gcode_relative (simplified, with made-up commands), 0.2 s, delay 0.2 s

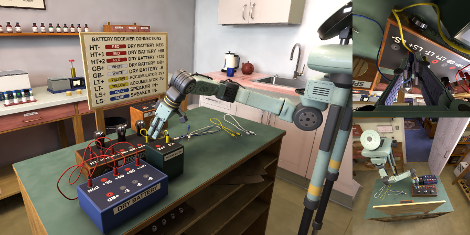R 605 551 105, 45 20 -87, -41 91 0, 11. Base. Camera -72 1071 482, 68 -64 -35, -68 -73 1

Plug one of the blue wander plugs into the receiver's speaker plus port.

G91 G1 X0.3 Y0.2 Z0.6 A0.0 B0.0 C0.0 S25.7
